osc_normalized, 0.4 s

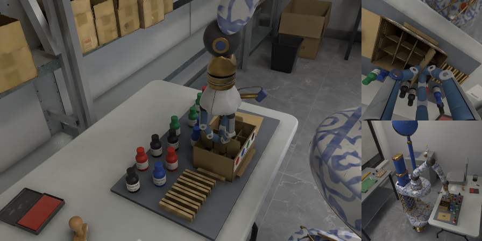R 429 91 671, 0 -4 -100, -20 98 -4, 0, tips 0 -8 147, 6 5 146, -6 5 146. Base. Camera 90 579 1147, 56 -59 -59, -73 -68 -3

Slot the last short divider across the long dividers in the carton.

[0.001, -0.001, -0.145, 0.000, 0.000, 0.006, 0.99, 0.000, 0.000, 0.000, 0.000, 0.000, 0.000, 0.000, 0.000, 0.000, 0.000, 0.000, 0.000]
